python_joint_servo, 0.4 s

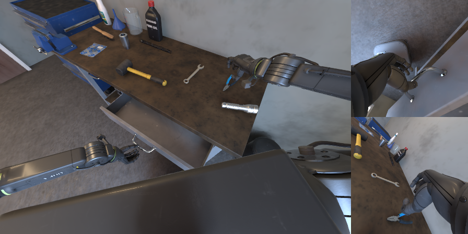R joints 25 98 -33 132 34 -34 62, 484 -332 1040, 42 1 -91, 89 17 42, 20, tips 13 17 91, 14 62 92, 5 36 62, -8 33 56, -18 33 50. L joints 49 68 -98 130 -133 42 15, 320 149 783, 41 -77 -49, 36 -35 86, 25, tips 12 -20 104, 19 -59 105, 4 -57 105, -11 -62 102, -23 -58 92. Torso joints 722. Camera 117 -14 1376, 50 -11 -86, -21 -98 0
right.servo_j([0.433, 1.705, -0.583, 2.304, 0.601, -0.592, 1.078])
right.gripper.move(0.020)
right.move_thumb(0.013, 0.017, 0.091)
right.move_index(0.014, 0.062, 0.092)
right.move_middle(0.005, 0.036, 0.062)
right.move_ring(-0.008, 0.033, 0.056)
right.move_little(-0.018, 0.033, 0.050)
left.servo_j([0.851, 1.193, -1.713, 2.268, -2.320, 0.738, 0.262])
left.gripper.move(0.025)
left.move_thumb(0.012, -0.020, 0.104)
left.move_index(0.019, -0.059, 0.105)
left.move_middle(0.004, -0.057, 0.105)
left.move_ring(-0.011, -0.062, 0.102)
left.move_little(-0.023, -0.058, 0.092)
torso.move(0.722)

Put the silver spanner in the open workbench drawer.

right.servo_j([0.652, 1.220, -0.713, 1.932, 0.916, -0.695, 0.287])
right.gripper.move(0.019)
right.move_thumb(0.014, 0.017, 0.091)
right.move_index(0.013, 0.061, 0.092)
right.move_middle(0.006, 0.036, 0.062)
right.move_ring(-0.008, 0.034, 0.055)
left.servo_j([0.929, 1.400, -1.724, 2.120, -1.857, 0.606, -0.284])
left.gripper.move(0.034)
left.move_thumb(0.013, -0.015, 0.104)
left.move_index(0.018, -0.063, 0.105)
left.move_middle(0.004, -0.064, 0.105)
left.move_ring(-0.011, -0.063, 0.102)
left.move_little(-0.023, -0.065, 0.092)
